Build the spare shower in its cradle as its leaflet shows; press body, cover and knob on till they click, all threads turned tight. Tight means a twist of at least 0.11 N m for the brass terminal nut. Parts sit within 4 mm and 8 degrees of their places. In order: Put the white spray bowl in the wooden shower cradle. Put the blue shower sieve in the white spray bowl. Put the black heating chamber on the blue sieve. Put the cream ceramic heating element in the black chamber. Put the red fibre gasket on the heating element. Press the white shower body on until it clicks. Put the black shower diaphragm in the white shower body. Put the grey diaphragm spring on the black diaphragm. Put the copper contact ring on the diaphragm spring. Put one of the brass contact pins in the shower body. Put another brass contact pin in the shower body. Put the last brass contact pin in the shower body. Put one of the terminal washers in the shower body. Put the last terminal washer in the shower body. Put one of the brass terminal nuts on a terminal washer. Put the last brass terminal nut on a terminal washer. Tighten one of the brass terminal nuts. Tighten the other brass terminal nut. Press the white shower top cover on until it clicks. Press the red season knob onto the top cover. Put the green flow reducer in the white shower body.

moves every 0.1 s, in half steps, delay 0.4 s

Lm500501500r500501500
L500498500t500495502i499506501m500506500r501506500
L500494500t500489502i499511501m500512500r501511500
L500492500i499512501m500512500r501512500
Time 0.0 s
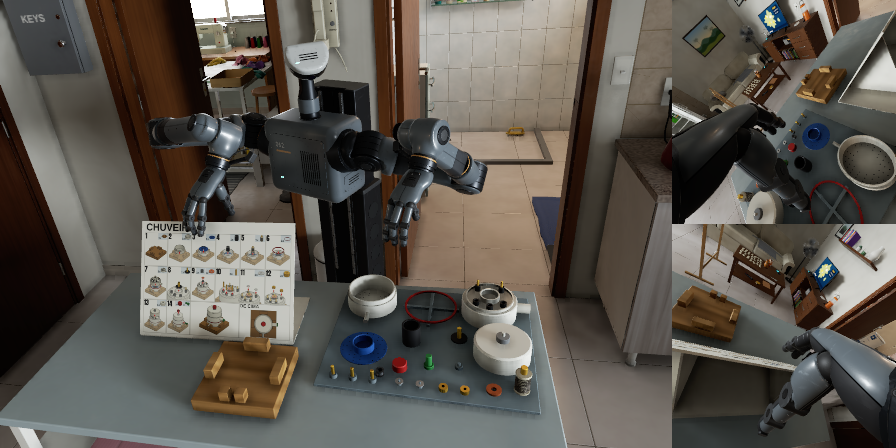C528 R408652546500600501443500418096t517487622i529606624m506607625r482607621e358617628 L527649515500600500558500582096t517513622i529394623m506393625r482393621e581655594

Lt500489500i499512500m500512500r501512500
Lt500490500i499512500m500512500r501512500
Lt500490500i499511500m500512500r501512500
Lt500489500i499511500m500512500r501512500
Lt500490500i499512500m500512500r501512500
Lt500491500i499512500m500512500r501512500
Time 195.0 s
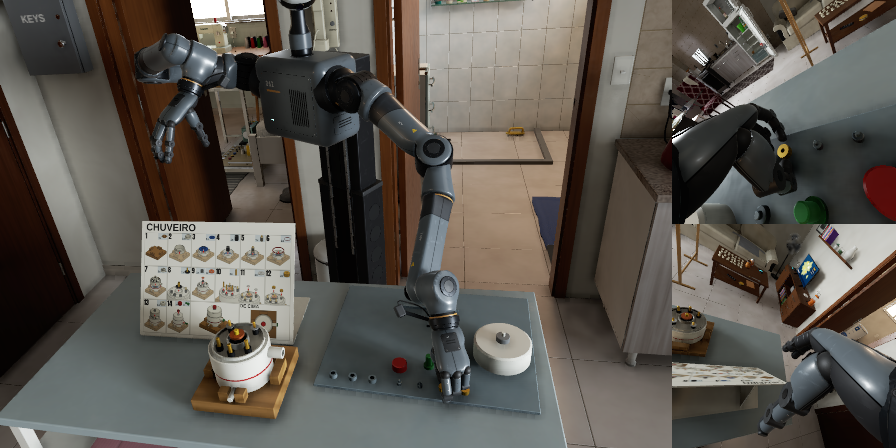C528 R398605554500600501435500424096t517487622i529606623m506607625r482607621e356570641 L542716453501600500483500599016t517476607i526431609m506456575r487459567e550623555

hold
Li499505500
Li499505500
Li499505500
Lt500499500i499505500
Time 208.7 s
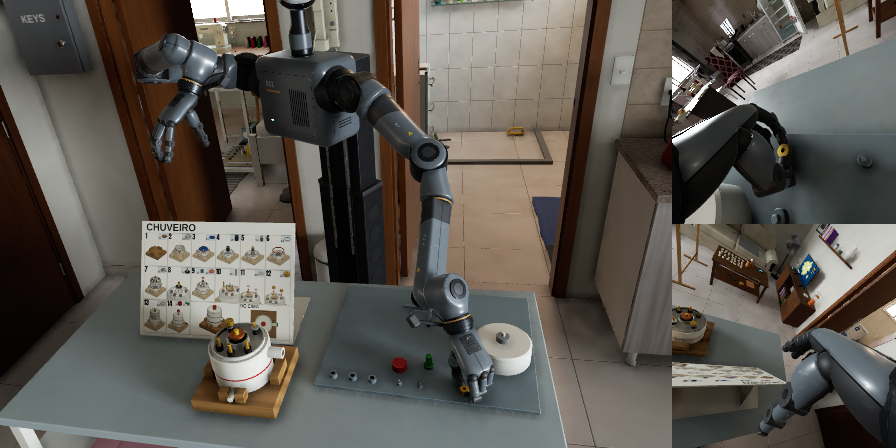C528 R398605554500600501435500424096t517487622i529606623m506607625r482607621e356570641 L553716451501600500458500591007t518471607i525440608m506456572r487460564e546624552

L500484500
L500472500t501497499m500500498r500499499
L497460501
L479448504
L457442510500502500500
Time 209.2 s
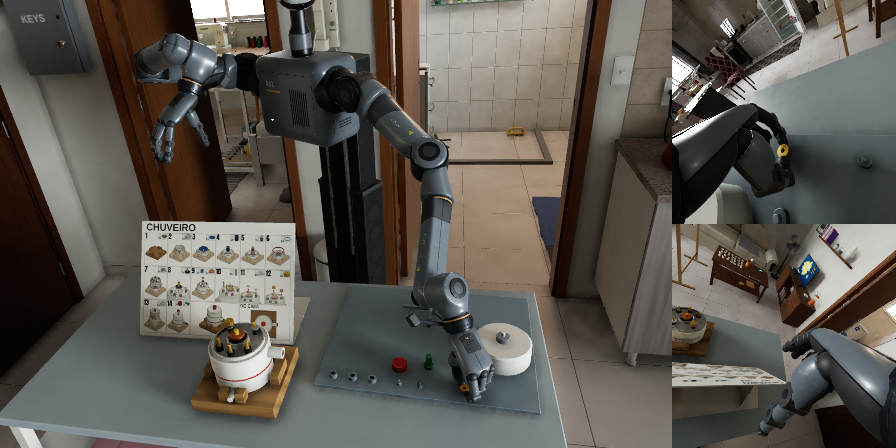C528 R398605554500600501435500424096t517487622i529606623m506607625r482607621e356570641 L553715451501600500458500591006t517470607i525440609m506456567r487459560e547624553

L427446513500506500500
L404458517500508500500
L397466520501508498500
L397466520501506498500e498484490
L395466519502506501500
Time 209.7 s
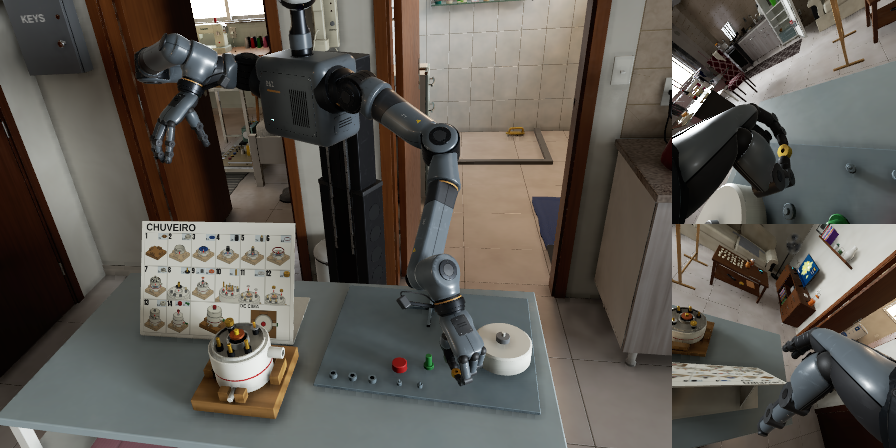C528 R398605554500600501435500424096t517487622i529606623m506607625r482607621e356570640 L544702453501600500460501592006t517470607i525441609m506456566r487459559e555614554

L395466519502508501500
L397466520502508501500
L397466520500508500500
L397466520500508500500
L395466519502506501500
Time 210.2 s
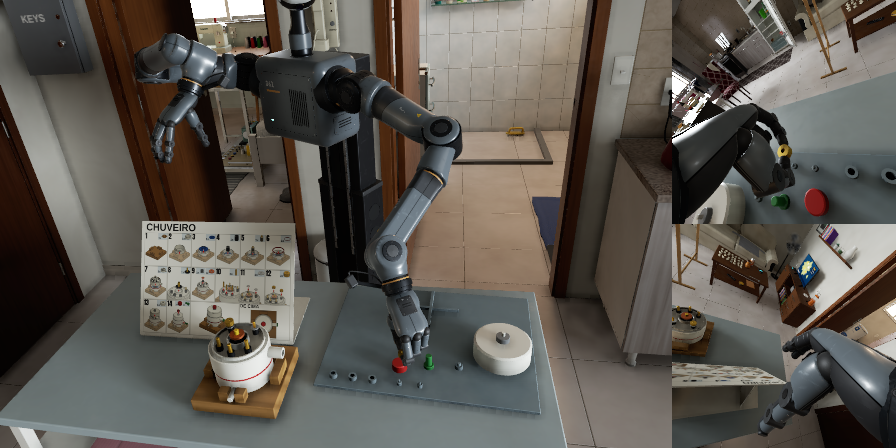C528 R398605554500600501435500424096t517487622i529606623m506607625r482607621e356570641 L519694458502600500465501594006t517470607i525441609m506456566r487459559e555611553

L397466520502506501500e464514477
L395466519500508500500e461514475
L395466519500508500500e454518475
L394464521502508501500e448520474
L398464521500506500500e445520477
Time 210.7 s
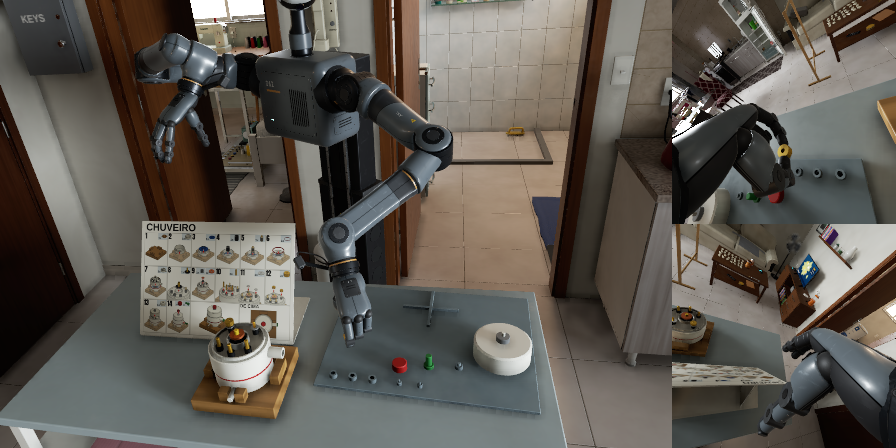C528 R398605554500600501435500424096t517487622i529606623m506607625r482607621e356570641 L491684463501600500471500596006t517470607i525441609m506456566r487459559e549614549

L398466521500506500500e438518477
L399468519500508500500e434514477
L404474517500508500500e433512479
L423498514
L449524509500504500500
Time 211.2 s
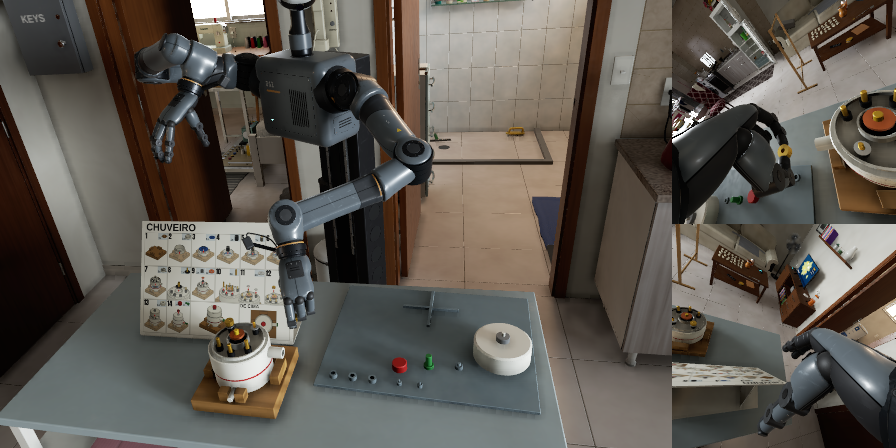C528 R398605554500600501435500424096t517487622i529606623m506607625r482607621e356570640 L462675469501600500478501597006t517470607i525441609m506456566r487459559e535619542

L474534505
L493528501
L502518501
L502510501
L502504501499500502500
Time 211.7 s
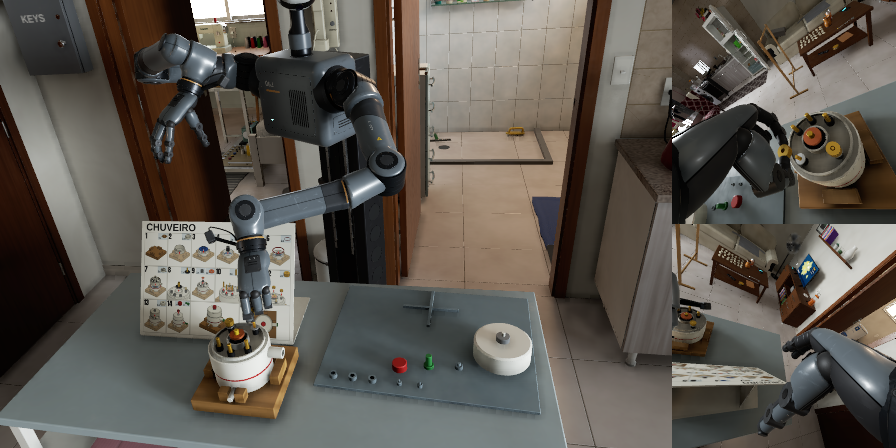C528 R397605554500600501435500424096t517487622i529606623m506607625r482607621e356570641 L441675473502600500483500599006t517470607i525441609m506456566r487459559e519623538

hold
L500500500
hold
hold
Lt500497500i500504497r500499499
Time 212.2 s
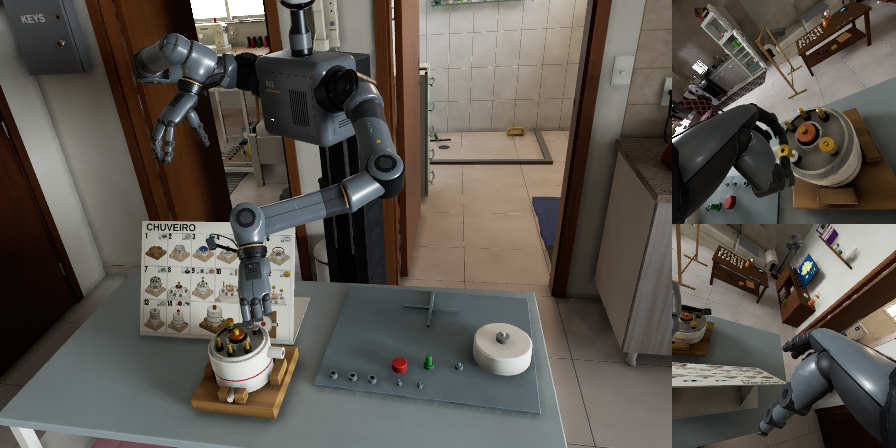C528 R398605554500600501435500424096t517487622i529606623m506607625r482607621e356570641 L442678473501600500483500599006t517470607i525441609m506456566r487459559e518625539

hold
Le503474486
L499500502e506450474
Le504444474
Le501444477
Le498442478
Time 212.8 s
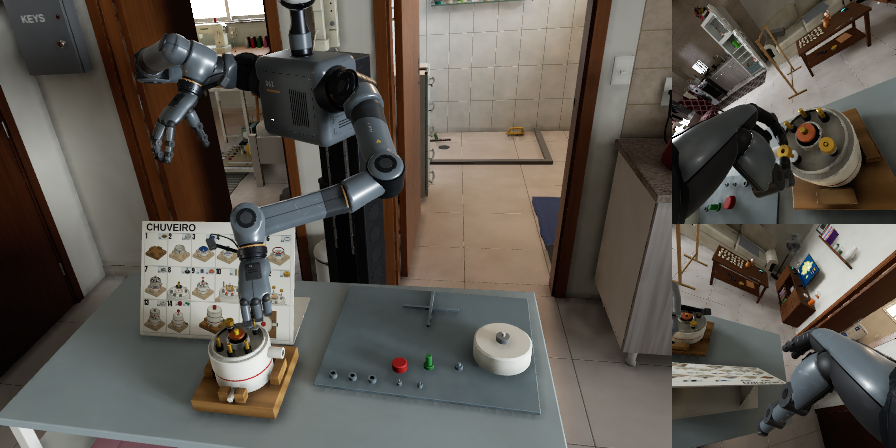C528 R398605554500600501435500424096t517487622i529606623m506607625r482607621e356570641 L441679473501600500483500599006t516471608i525441608m506456566r487458558e518625539

Le495446481
Le493450484
L499500502e489450485
Le491462490
L502498501
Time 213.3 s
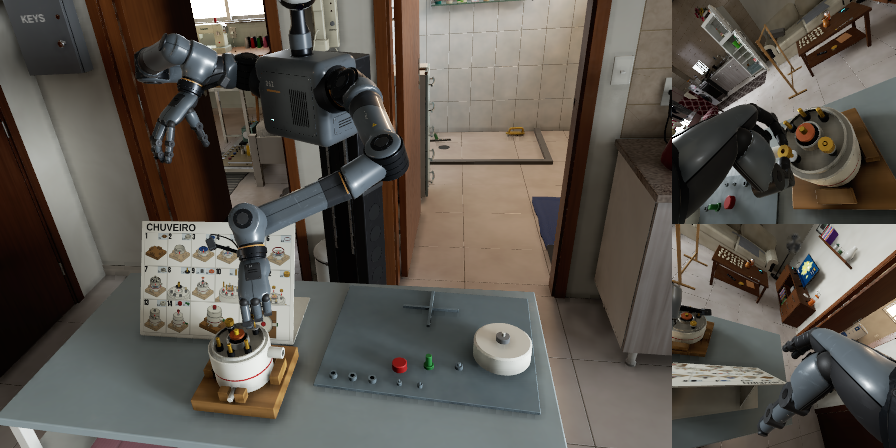C528 R398605554500600501435500424096t517487622i529606623m506607625r482607621e356570641 L441678473501600499483501599006t516471608i525441608m506456566r487458558e519611533

hold
hold
L500500500
hold
hold
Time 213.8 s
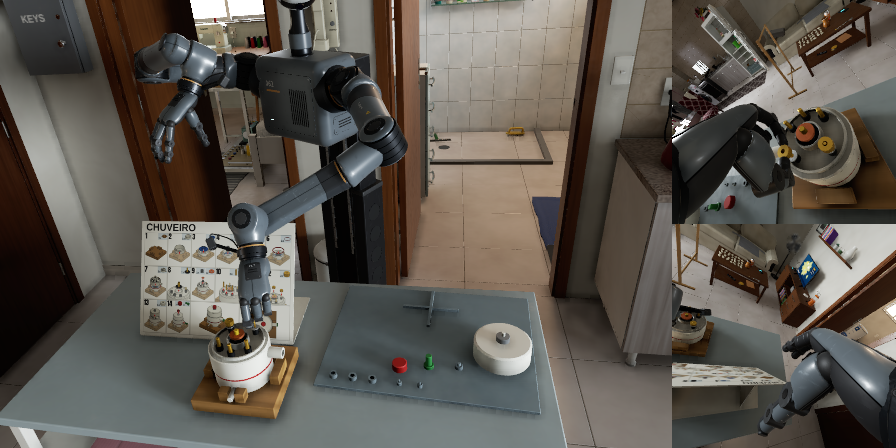C528 R398605554500600501435500424096t517487622i529606623m506607625r482607621e356570641 L442678473501600499483501599006t516471608i525441608m506456566r487458558e518601530

L501502498499498502500
L501506498
L501508498
L500510500
L500512500
L500510500
L499508502
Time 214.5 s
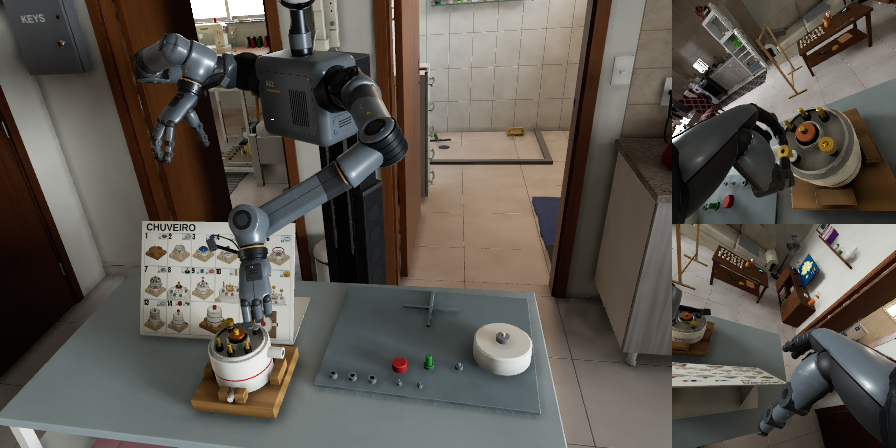C528 R398605554500600501435500424096t517487622i529606623m506607625r482607621e356570641 L442679473500600499482501598006t516471608i525441608m506456566r487458558e518601530

L499506502
hold
hold
Lt501497499i500503499
Lt500499500i500501500
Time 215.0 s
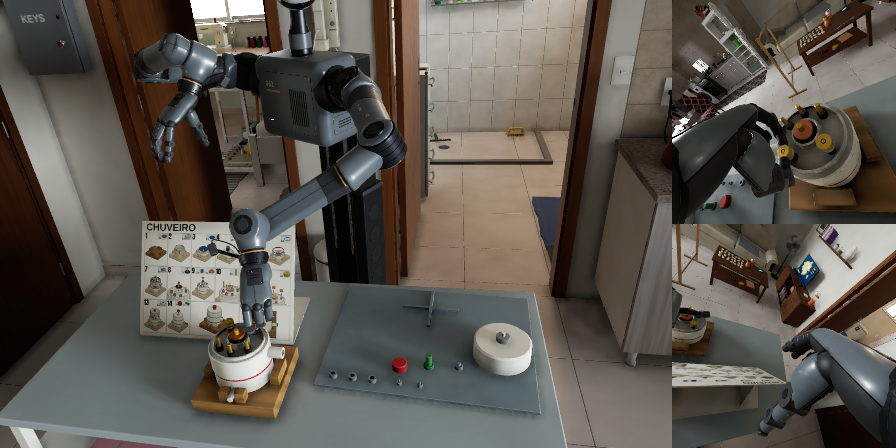C528 R398605554500600501435500424096t517487622i529606623m506607625r482607621e356570641 L442682473500600499482501598006t516471608i525441608m506456566r487458558e517603530

Lt500501500i500499500
Lt500502500i500499500
Lt500503500i500498500
Lt500503500i500498500
Lt500501500i500498500
Li500498500m500500501r500501501
Lt501499500i500498500m500500505r500501505
Lm500500506r500502506
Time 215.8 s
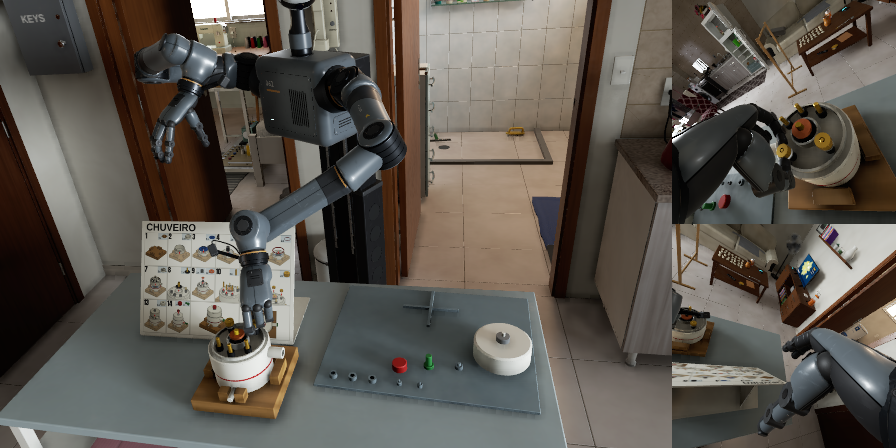C528 R398605554500600501435500424096t517487622i529606623m506607625r482607621e356570641 L442682473500600499482501598010t516473608i525439608m506456566r487458558e517603530

Lm500500506r500501505
Li500499501m500500504r500501504
Lm500500503
L500496500r500500502
L500482500
L500464500
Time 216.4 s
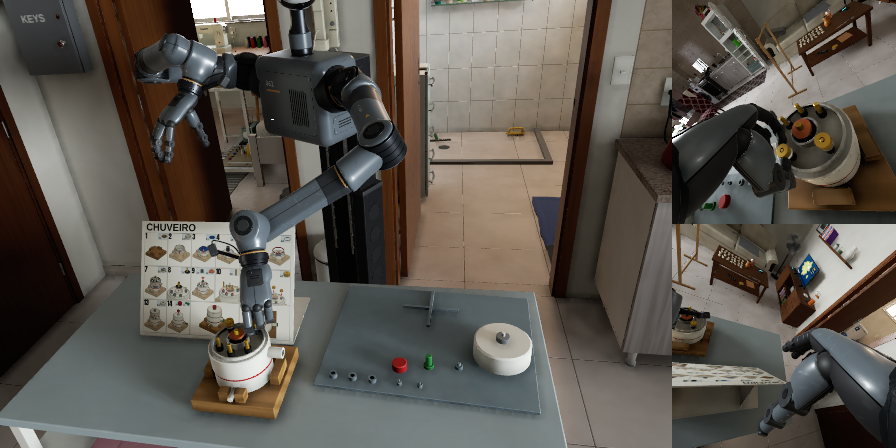C528 R398605554500600501435500424096t517487622i529606623m506607625r482607621e356570641 L442682473500600499482501598011t517473608i526436608m506456572r487460564e517603530

L500450500
L502444501
L499452502e509472499
L502466501
L500482500
